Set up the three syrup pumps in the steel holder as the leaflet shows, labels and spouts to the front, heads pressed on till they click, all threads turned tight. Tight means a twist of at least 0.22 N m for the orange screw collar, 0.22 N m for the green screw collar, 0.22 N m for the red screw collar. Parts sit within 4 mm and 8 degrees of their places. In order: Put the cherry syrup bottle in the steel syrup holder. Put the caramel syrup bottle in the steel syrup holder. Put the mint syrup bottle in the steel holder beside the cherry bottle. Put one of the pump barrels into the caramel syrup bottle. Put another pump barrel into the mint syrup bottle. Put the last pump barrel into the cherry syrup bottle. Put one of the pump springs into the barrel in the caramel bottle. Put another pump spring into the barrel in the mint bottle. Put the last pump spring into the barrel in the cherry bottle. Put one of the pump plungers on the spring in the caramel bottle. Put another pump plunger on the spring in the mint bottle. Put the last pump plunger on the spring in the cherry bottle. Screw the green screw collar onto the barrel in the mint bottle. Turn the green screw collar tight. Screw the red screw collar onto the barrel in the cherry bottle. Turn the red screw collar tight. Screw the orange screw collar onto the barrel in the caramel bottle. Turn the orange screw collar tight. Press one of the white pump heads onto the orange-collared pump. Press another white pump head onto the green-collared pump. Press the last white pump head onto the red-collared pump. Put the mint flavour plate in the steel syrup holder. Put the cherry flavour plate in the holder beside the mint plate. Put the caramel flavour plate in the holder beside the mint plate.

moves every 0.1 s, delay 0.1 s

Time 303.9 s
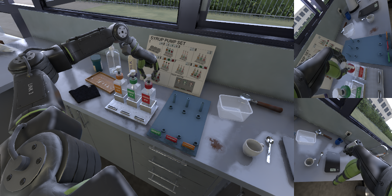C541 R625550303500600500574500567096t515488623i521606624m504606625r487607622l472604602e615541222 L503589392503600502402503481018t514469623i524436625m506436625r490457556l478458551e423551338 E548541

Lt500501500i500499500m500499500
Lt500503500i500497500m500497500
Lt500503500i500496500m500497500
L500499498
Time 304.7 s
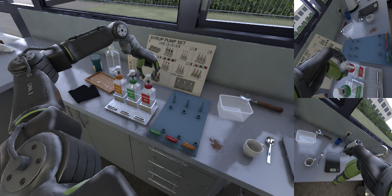C541 R625550303500600500574500567096t515488623i521606624m504606625r487607622l472604602e615541221 L503587391503600501402503481033t514477624i524429625m506429625r490460558l478459552e423551337 E548541

L503481486500493500500t501496501i500505500m500504500r500500507l501501507
L505494475500488500500
L506507465500486501500i500505500m500504500
L507514457499484501500t500495500i500505500m500504500
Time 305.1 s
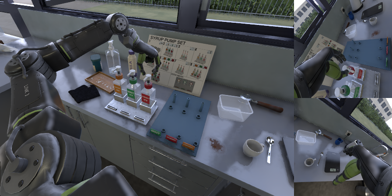C541 R625550303500600500574500567096t515488623i521606624m504606625r487607622l472604602e615541221 L504582384502600501405503468027t515474625i524433625m506432625r490460566l479461559e419553334 E548541

L508516454499482500500t500497499i500501500m500501500
L509518454499482500500t501488497i499505499m500505499r500500498l500500498
L509521455499482500500t500496499i500502499m500501499r500499500l500500499
L508526458499482500500t500491498i499506499m500505499r500500498l500500498
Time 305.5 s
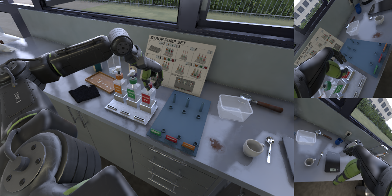C541 R625550303500600500574500567096t515488623i521606624m504606625r487607622l472604602e615541221 L508590365501600501416502446014t516466623i523437625m506436625r490460565l479461559e414556330 E548541

L507531463500482500500t499505502i500498501m500498501r500500501l500500501
L506538470500482500500t500499500i500501500m500501500r500501500
L505542477499482500500t499506502i501497501m500499501r500500501
L503544486499482500500r500500501
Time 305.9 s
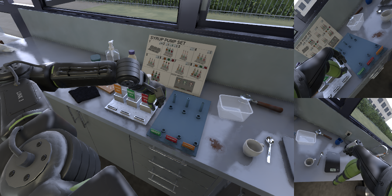C541 R625550303500600500574500567096t515488623i521606624m504606625r487607622l472604602e615541221 L510605351501600501433501425013t515466624i523438625m506437625r490460565l479461559e417555333 E548541

L501543492500483500500t500504501
L501534496500487500500
L500522498500491500500e516499512
L500511499e510498507
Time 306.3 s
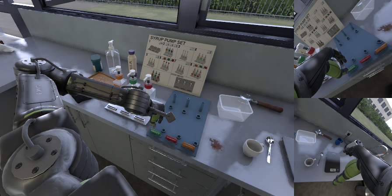C541 R625550303500600500574500567096t515488623i521606624m504606625r487607622l472604602e615541221 L511622348500600500451500413018t515470625i524437626m506437625r490460566l479461559e424555338 E548541

hold
hold
hold
L499505499500499500500
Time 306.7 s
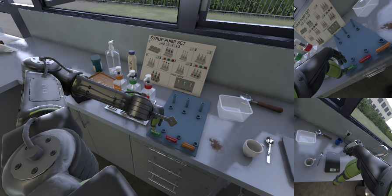C541 R625551303500600500574500567096t515488623i521606624m504606625r487607622l472604602e615541221 L511624348501600500453500412018t515470625i524437626m506437625r490460566l479461559e425555339 E548541

L500512499
L500517499
L500518499t500493500i500506500m500505500
L500515499
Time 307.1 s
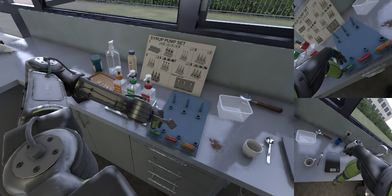C541 R625551303500600500574500567096t515488623i521606624m504606625r487607622l472604602e615541221 L511630348500600500454500411018t515470625i524437626m506437625r490460566l479461559e428557340 E548541

L500510499i500507500m500505500
L500504498t500494500i500507500m500505500
L500500498t500495500i500507500m500505500
L500498499500500501500t500494500m500505500
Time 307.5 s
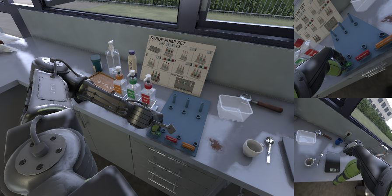C541 R625551303500600500574500567096t515488623i521606624m504606625r487607622l472604602e615541221 L511634348501600500454500411003t515462625i524445626m506443626r490460566l479461559e429557341 E548541

Lt500496499i499504499m500501500
L500499499t501488496i498507497m500504498r500500499l500500499
Lt502480492i497510496m500507496r500500497l501500497
Lt503476489i496513494m499510494
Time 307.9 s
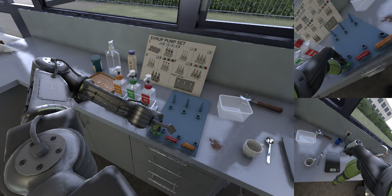C541 R625551303500600500574500567096t515488623i521606624m504606625r487607622l472604602e615541221 L511634348500600500454500411000t515461625i524447626m506445626r490460566l478461559e429557341 E548541

Lt502477490r500500497
L500494498r500500497l501500498
L500486498l500500498
L498478500r500500497l500500498
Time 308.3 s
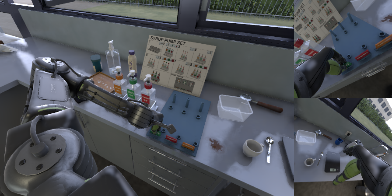C541 R625551303500600500574500567096t515488623i521606624m504606625r487607622l472604602e615541221 L511633348500600500454500411000t514459624i523446626m505446625r490460562l479461556e428557341 E548541

L494473504500500502500r500500497l500500498
L485477512499500503500
L475488520499500504500r500499498l500499498
L467498528499500505500
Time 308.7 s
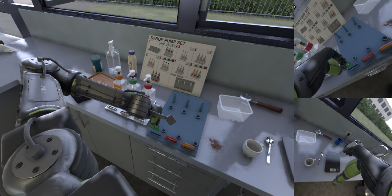C541 R625551303500600500574500567096t515488623i521606624m504606625r487607622l472604602e615541221 L506624352497600499454498411000t514459624i523447626m505446625r490460559l479461553e420556335 E548541

L463502532499500505500e474506477
L462504532499500505500r500499499l500499499e477508478
L462504532499500505500e482508481
L462504532499499505500
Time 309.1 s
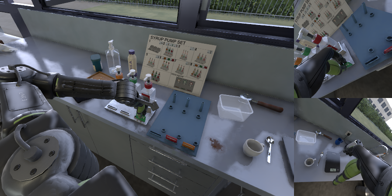C541 R625550303500600500574500567096t515488623i521606624m504606625r487607622l472604602e615540221 L490624366489599497454493411000t514459624i523447626m505446625r490459557l478459552e410558326 E548541

L463504531499499505500r499499499l500499499
L468504526499500505500
L477502519
L486500511500500502500
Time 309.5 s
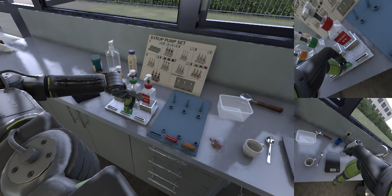C541 R625550303500600500574500567096t515488623i521606624m504606625r487607622l472604602e615541221 L476627378482598495455488411000t514459624i523447626m505446625r490458556l478458551e407559322 E548541

hold
hold
hold
L500499499
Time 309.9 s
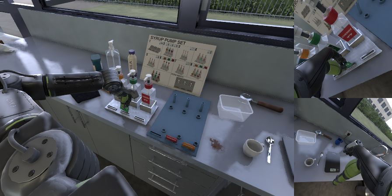C541 R625550303500600500574500567096t515488623i521606624m504606625r487607622l472604602e615541221 L473627381481598495456487411000t514459624i523447626m505446625r490458556l478458551e407558322 E548541

hold
L500501499499499500500
L501503498498497499500
L501504498498497499500
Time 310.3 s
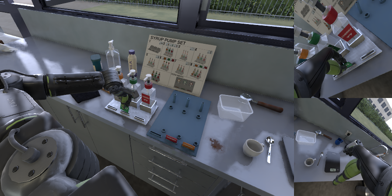C541 R625550303500600500574500567096t515488623i521606624m504606625r487607622l472604602e615541221 L473628381482598493457486411000t514459624i523447626m505446625r490458556l478458551e408558323 E548541

L500504498
L500502499500499500500
L501500500
L501500501
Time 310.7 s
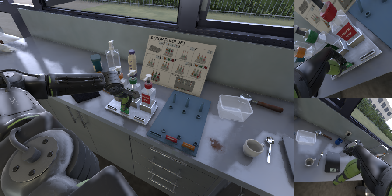C541 R625550303500600500574500567096t515488623i521606624m504606625r487607622l472604602e615541221 L474629381482598492459485410000t514459624i523447626m505445625r490458556l478458551e408558323 E548541

L502500502
L502500501
L502500499502500499500
L501499496504501498500
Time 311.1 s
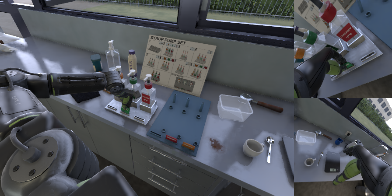C541 R625550303500600500574500567096t515488623i521606624m504606625r487607622l472604602e615541221 L474630381483598493459486410000t514459624i523447626m505445625r490458556l478458551e409558324 E548541

L500499493507501497500
L499500493509501495500
L498500493507501493500e487506483
L497501495504501491500
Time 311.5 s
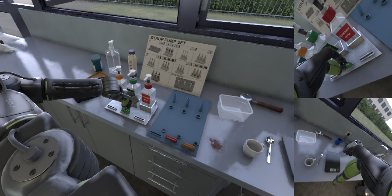C541 R625550303500600500574500567096t515488623i521606624m504606625r487607622l472604602e615541221 L474631380489599503457498410000t514459624i523447626m505445625r490458556l478458551e405560319 E548541

L497502498500501490500
L496503500497501491500
L497503500497500494500
L498503500499500497500
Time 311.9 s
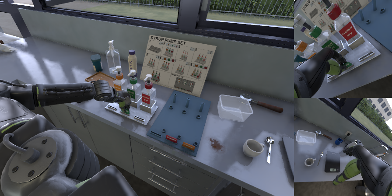C541 R626550303500600500574500567096t515488623i521606624m504606625r487607622l472604602e615541221 L473632380502600501456502410000t514459624i523447626m505445625r490458556l478458551e402561315 E548541

L498502499
L499501499
hold
hold
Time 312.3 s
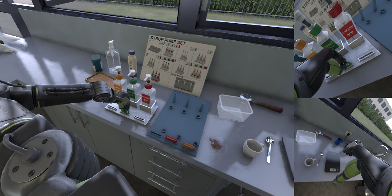C541 R626550303500600500574500567096t515488623i521606624m504606625r487607622l472604602e615541221 L473633380503600501456502410000t514459624i523447626m505445625r490458556l478458551e402561315 E548541

Lt504479491i498512495r500499499
Lt502490497i499506498m500504498r500499500
Lt500501500i499500500m500499500r500501500
Lt500502500i500498500m500498500r500501500
Lt500504500i500495500m500496500
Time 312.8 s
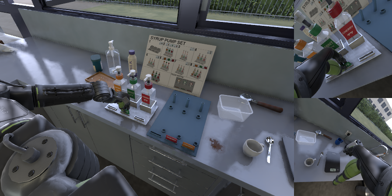C541 R625550303500600500574500567096t515488623i521606624m504606625r487607622l472604602e615541221 L473633380503600501456502410002t514462625i523445626m505444625r490458556l478458551e402561315 E548541

Lt500503500i500495500m500496500
Li499497500
Lt500502500i500498500m500501500r500501502l500502504
Li500500499m501501500r500501506l500501503
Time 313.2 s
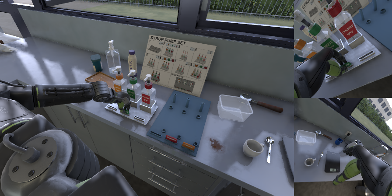C541 R625550303500600500574500567096t515488623i521606624m504606625r487607622l472604602e615541221 L473633380503600501456502410009t514465625i523441626m505441625r490459556l478459551e402561314 E548541

L500491498t501504499i501497499m501498500r500501505l501502506
L500481498l501500503
L504476495t501502500r500499504l500500503
L512476490t500502500i500498500m500498500l500500502
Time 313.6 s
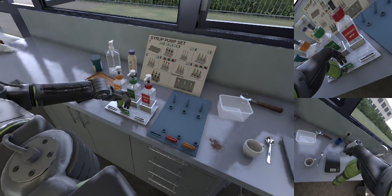C541 R625550303500600500574500567096t515488623i521606624m504606625r487607622l472604602e615541221 L474627379503600501456502410014t515468624i524438625m506439625r490460562l478460557e401560313 E548541

L524483481m500498500e504502506
L535492473500501501500r500500502e511500516
L542497468l500500501e517497524
L544499467r500501501e522495529
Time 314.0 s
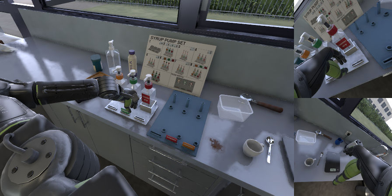C541 R626550303500600500574500567096t515488623i521606624m504606625r487607622l472604602e615541221 L487623369502600501455502411017t515469624i524437625m506437625r490459565l478460558e405560319 E548541

L544499466499501501500
L544499466l501501501
L544500466
L544499466
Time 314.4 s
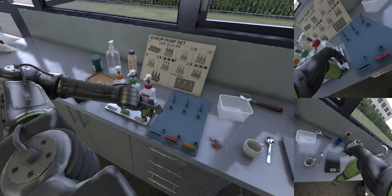C541 R625550303500600500574500567096t515488623i521606624m504606625r487607622l472604602e615541221 L506623355501600500455501411017t515469624i524437625m506437625r490460566l479461560e419556334 E548541

L544498466500501500500e557488534
L543499467
L536498472
L526499479500500501500
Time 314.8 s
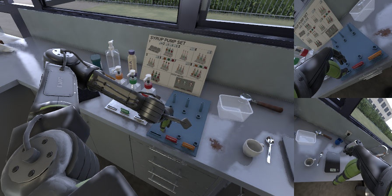C541 R625550303500600500574500567096t515488623i521606624m504606625r487607622l472604602e615541221 L524623342501600500454501411017t515469624i524437625m506437625r490460566l479461560e443552347 E548541

L515498487
hold
L500499498
hold
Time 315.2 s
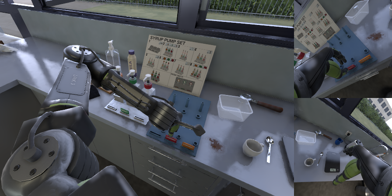C541 R625550303500600500574500567096t515488623i521606624m504606625r487607622l472604602e615541221 L527623339500600500454500411017t515469624i524437625m506437625r490460566l479461560e450552349 E548541

hold
hold
hold
L500499499
hold
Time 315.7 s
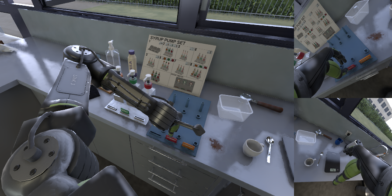C541 R625550303500600500574500567096t515488623i521606624m504606625r487607622l472604602e615541221 L528623339500600500454500411017t515469624i524437625m506437625r490460566l479461560e450552349 E548541

hold
L500506499
L500513499
L500518499500501500500e504505502
L499520499t500496500i500504500m500504500e506505502
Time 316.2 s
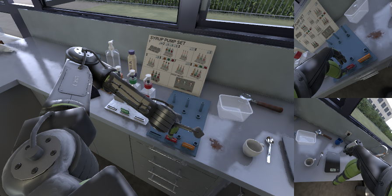C541 R625550303500600500574500567096t515488623i521606624m504606625r487607622l472604602e615541221 L528629339500600500453500412017t515469624i524437625m506437625r490460566l479461560e451554350 E548541

L499516499
L500511499i500504500m500505500
L500505499t500497500i500504500m500505500
Lt500497500i500504500m500505500
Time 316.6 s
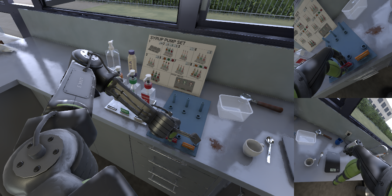C541 R625550303500600500574500567096t515488623i521606624m504606625r487607622l472604602e615541221 L528634339500600500453500412008t515465624i524442625m506442625r490460566l479461560e453555350 E548541

Lt500497500i500505500m500505500
Lt500496500i500505500m500505500
Lt500496500i500505500m500504500
Lt500496499i499501499m500502499
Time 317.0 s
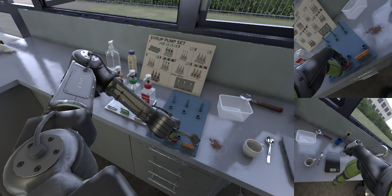C541 R625550303500600500574500567096t515488623i521606624m504606625r487607622l472604602e615541221 L527634339500600500453500412001t515463625i524446626m506447626r490460566l479461560e452556350 E548541

L500498498t501488495i498504497m499505496r500500498l500500498
L500491498t502480492i498508496m499508495r500500497
L499482499t503480491i498509496r500500497l501500497
L496475502500500501500t502481492i498510496m499510495r500500497
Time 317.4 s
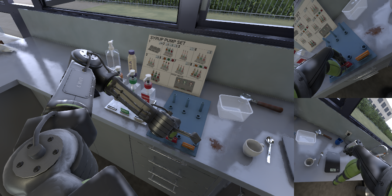C541 R625550303500600500574500567096t515488623i521606624m504606625r487607622l472604602e615541221 L527631339500600500453500412000t515461624i524446625m506447625r490460563l479461558e451554350 E548541

L492474506499500502500r500500497l501499497
L483482514499500504500t502482493r500500497
L474492523499500505500r500500497l500500498
L467500529499500505500r500499497l500500498
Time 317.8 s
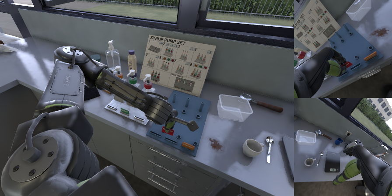C541 R625550303500600500574500567096t515488623i521606624m504606625r487607622l472604602e615541221 L520624346495600499453496412000t515461624i523447625m505447625r490460560l479460554e440552346 E548541

L464503531499500505500
L463505532499500505500r500499498l500499498
L464504532499500505500
L465504531499500505500
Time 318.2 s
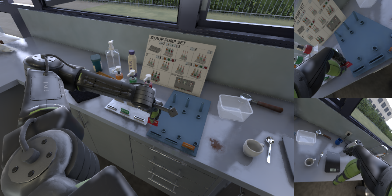C541 R625550303500600500574500567096t515488623i521606624m504606625r487607622l472604602e615541221 L505626360487599497454491412000t515461624i523447625m505447625r490459557l479460552e424555338 E548541

L468504529499500505500r499499499l500499499
L474503522500500504500
L483501514
L491500506500500501500r500499499
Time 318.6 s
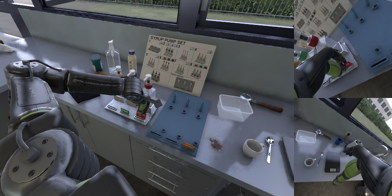C541 R625550303500600500574500567096t515488623i521606624m504606625r487607622l472604602e615541221 L493627370482598496454488412000t515461624i523447625m505447625r490458557l478459551e418556333 E548541

hold
hold
hold
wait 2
L500501499500502500500
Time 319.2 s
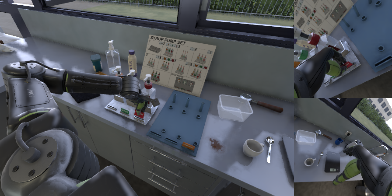C541 R625550303500600500574500567096t515488623i521606624m504606625r487607622l472604602e615541221 L492628371482598496454488412000t515461624i523447625m505447625r490458556l478459551e417556333 E548541

L500503499500503500500
L500504498500502500500
L500503498500501500500
L500503499
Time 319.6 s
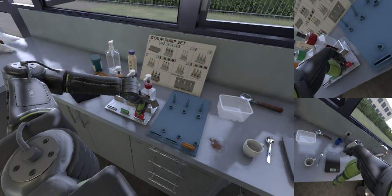C541 R625550303500600500574500567096t515488623i521606624m504606625r487607622l472604602e615541221 L493630371482598496451487414000t515461624i523447625m505447625r490458556l478459551e417556333 E548541

L501501500
L501500501
L502500501
L502500501
